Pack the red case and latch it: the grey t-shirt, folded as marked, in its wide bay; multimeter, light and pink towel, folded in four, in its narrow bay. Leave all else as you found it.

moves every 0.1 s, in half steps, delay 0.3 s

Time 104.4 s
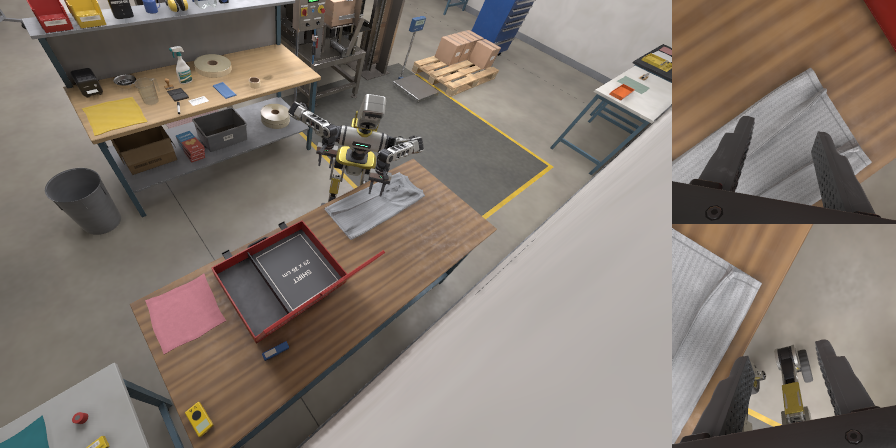C553 R527804576498599486401500517051e482762637 L594799526495595469401500517048e648762592

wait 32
R512532487502486499500 L488538487501484497500
R525564471501470497500 L478574477501470493500
R527576465501466497500 L473588470501466491500
R527572470501468497500 L476582473497466493500
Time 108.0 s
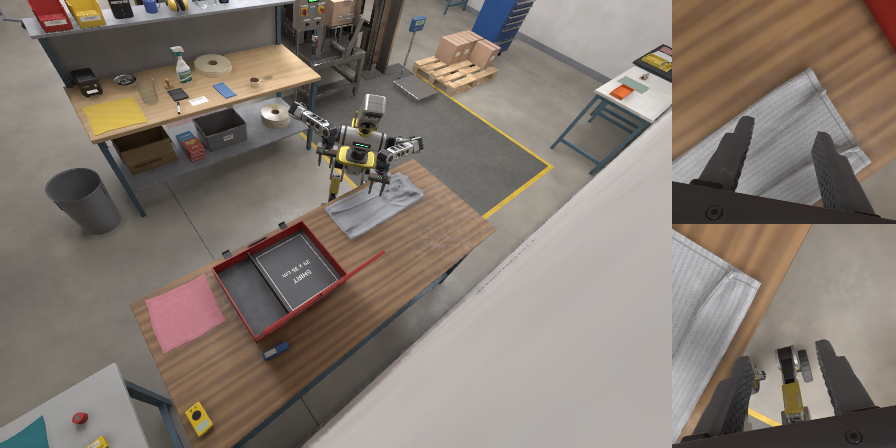C553 R527804576498599486401500517051e482762638 L594799526495595469401500517048e648762592

R527568472501468497500 L480576476495468493500
R526566472499470498500e507522465 L480574476498470494500
R522564474499472498500e507520469 L478572479498470494500
R521562477499474498500e507522469 L482568481496472495500
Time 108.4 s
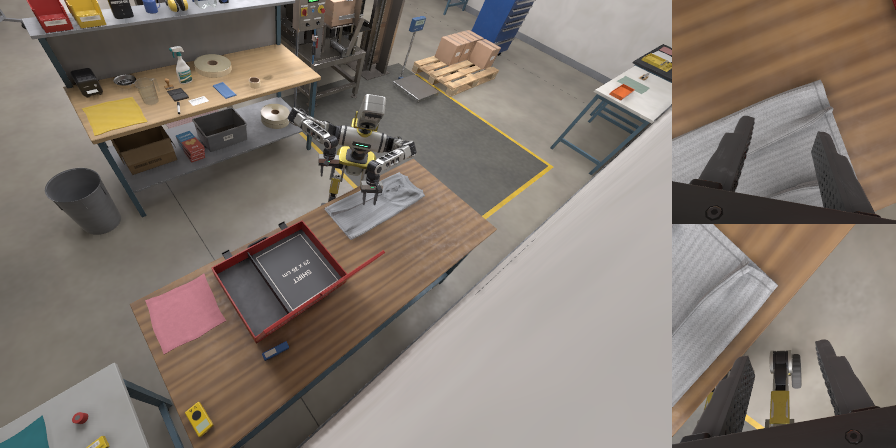C553 R532819570502599488400502493051e482768629 L589816521508595470400506493048e637769587

R518560480499476498500 L484566483495476498500e465548484
R517556483499478498500 L485564484496480500500e471550486
R515554483497480499500 L488558486496482500500e474548489
R512552487498482501500 L489552489494482502500e482544488
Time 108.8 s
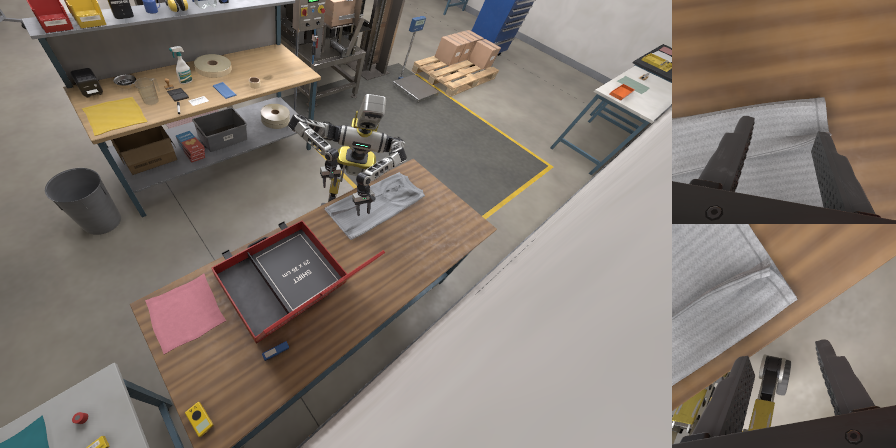C553 R537833564506599489404503472051e484773622 L585832516519594471405510470048e625778583

R511550489498484501500 L490550491495484504500
R509548490498486501500 L493550492495486504500
R507546491498486501500 L493546492495488504500
R507544491498486501500 L493544494497488503500
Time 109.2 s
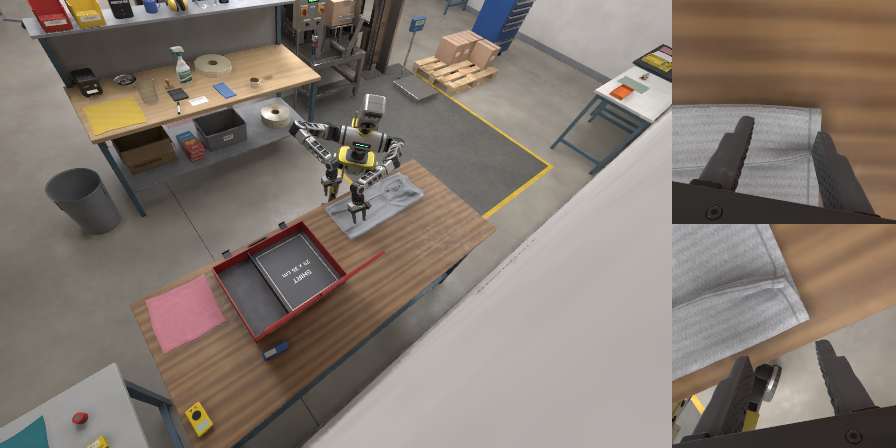C553 R541845560508599490410503457051e485778616 L582845513523593471411508456048e620789580

R506542493498488501500 L495544493497488503500
R507540495499490503500 L495542493497490503500e494536496
R507538495499490503500 L496536495497492503500
R505536496498490501500 L498534494499492503500
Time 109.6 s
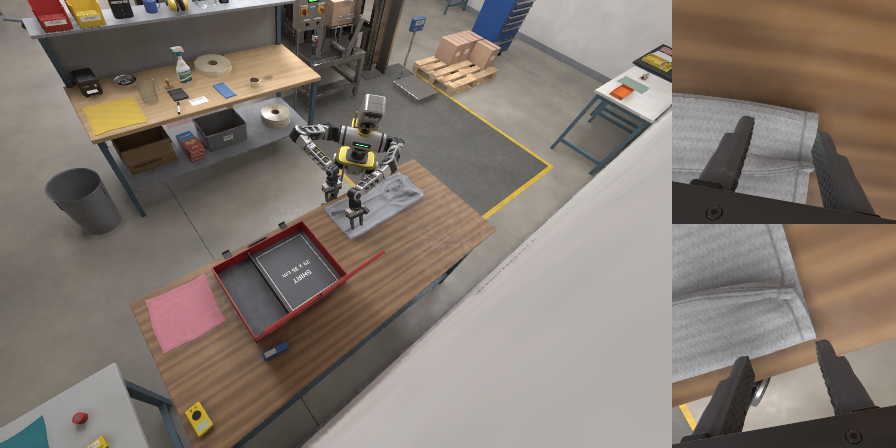C553 R543856558509599489415502447051e487783612 L580856511523593470416504447048e617796579

R503534497498492501500 L497530497499492503500
R502532499500494500500 L497528499499494503500
R502518499 L499516498
R500506500
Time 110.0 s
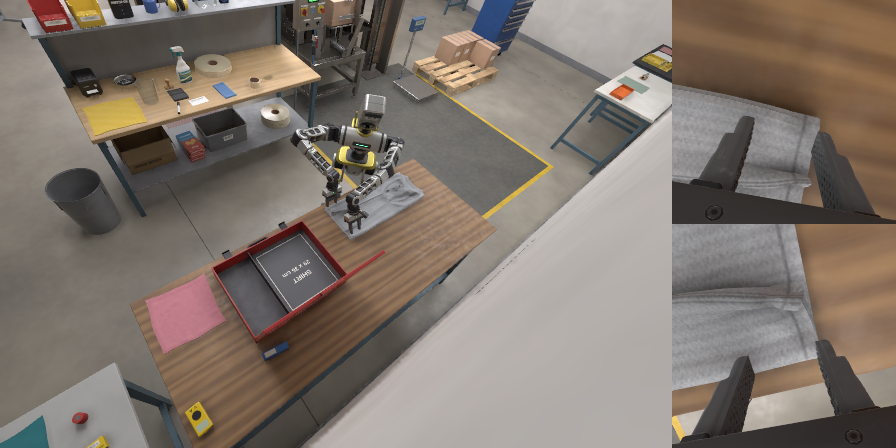C553 R544864557508599489420500440051e488787608 L580864510523593471420501440048e615803579

hold
hold
L500502500
R500510500 L500512500
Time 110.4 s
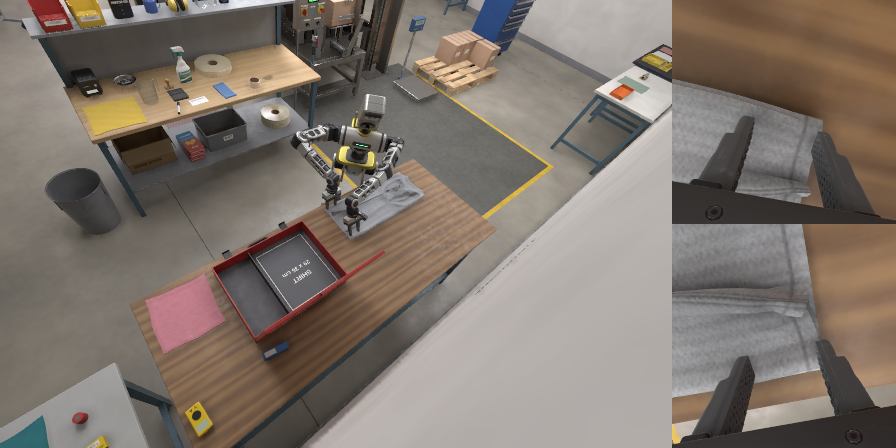C553 R544869557509599489421500438051e489789607 L579868510523593471421500438048e614805579

R501520502 L500524500
R501524502 L498528501
R501522502 L499528503
R498516501500500500497 L498522501
R500508500498500501508 L498518501499500498500
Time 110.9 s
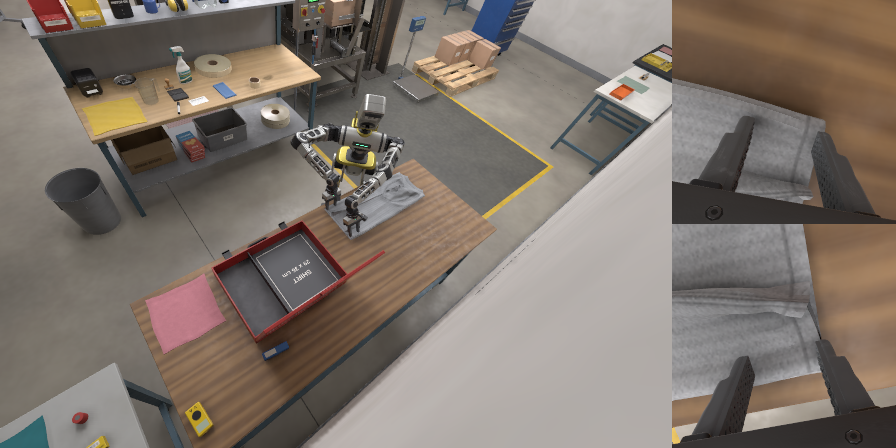C553 R544870557509599489421500438051e489790607 L579870510523593471421500438048e614807579

R500504500 L499518503
R500504500 L501516502
L501514502
R500506500
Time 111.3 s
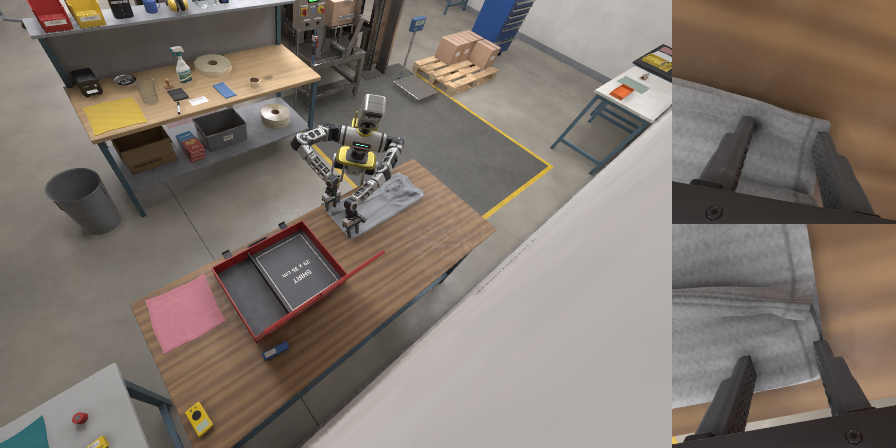C553 R544874557508599489421500438049e489791606 L579874510523592470421500438047e613809579

R500506500 L501512502
R499506498
R499508498502500499500
hold
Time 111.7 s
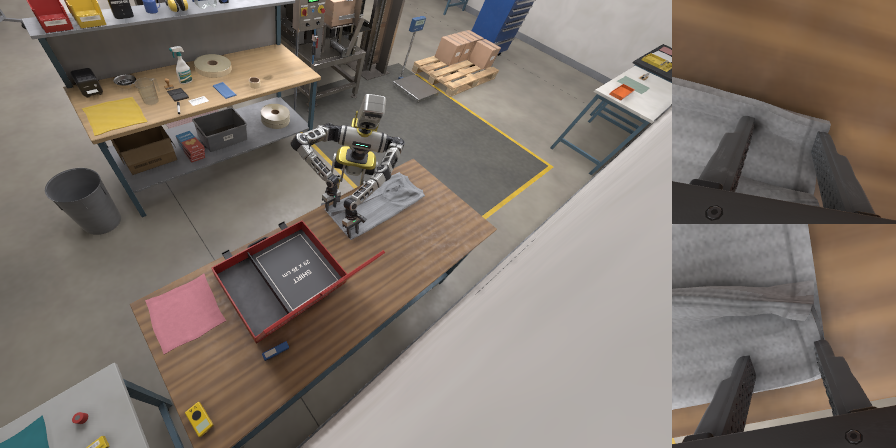C553 R544875557508599488421499438049e489791606 L579874510524592469421500438048e613809579

hold
R498506501500500500492 L499512503503500501494
hold
L501512502502500499490
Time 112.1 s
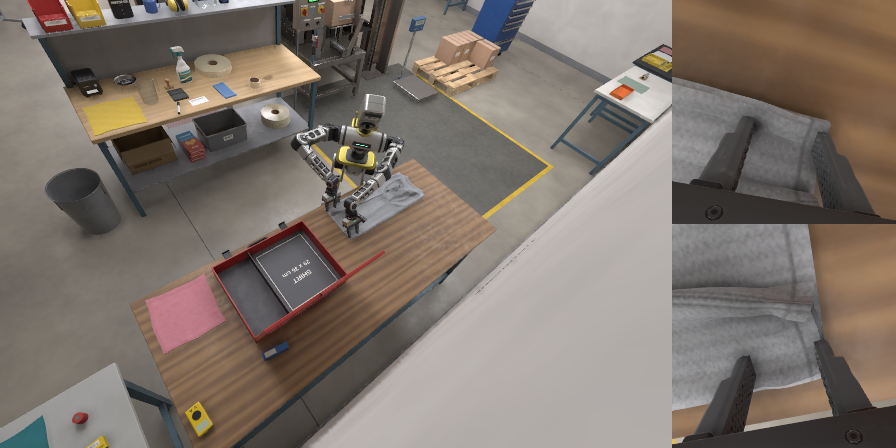C553 R544875557509599488421500438049e489792606 L579874510524592469421500438048e613809579

hold
R500508500502500499494 L501512502502500499503
hold
hold
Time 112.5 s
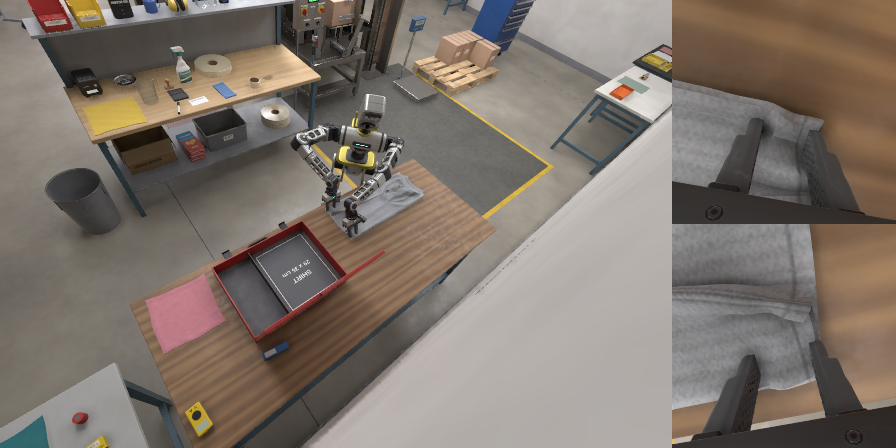C553 R544875557509599488421499438041e489792606 L579874510523592469421499438034e613809579

hold
R500508500501500502493 L501510502503500501490
L501512502503500501490
R498508501502500499500 L500512500502500499500
L500512500502500499503
